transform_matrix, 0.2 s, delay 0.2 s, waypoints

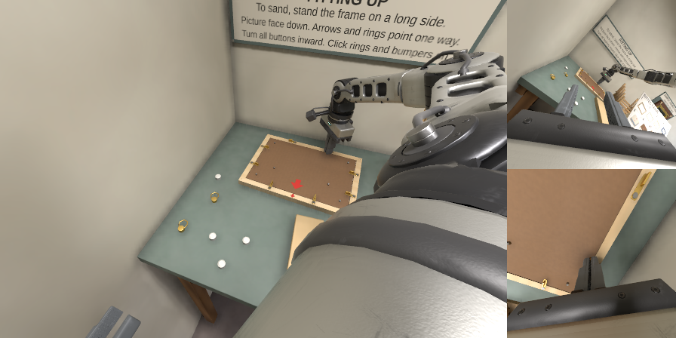R 303 -655 35, 0 0 -100, 84 -53 0, 2. L 283 19 151, 35 -93 0, -78 -30 55, 49. Base. Head -47 46. Camera 94 -59 538, 47 -51 -72, -73 -68 0
right matrix: 0.535 0.845 0.002 0.303 0.845 -0.535 0.001 -0.655 0.002 0.001 -1.000 0.035; gripper: 0.002
left matrix: 0.513 -0.781 0.355 0.283 0.195 -0.296 -0.935 0.019 0.836 0.549 0.001 0.151; gripper: 0.049
base: 0.000 0.000 0.000
head: -0.825 0.801

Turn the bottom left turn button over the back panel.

right matrix: -0.371 0.929 0.000 0.288 0.929 0.371 0.000 -0.654 -0.001 0.000 -1.000 0.034; gripper: 0.000
left matrix: 0.513 -0.781 0.355 0.283 0.195 -0.297 -0.935 0.018 0.836 0.549 0.000 0.151
base: 0.000 0.000 0.001
head: -0.819 0.801
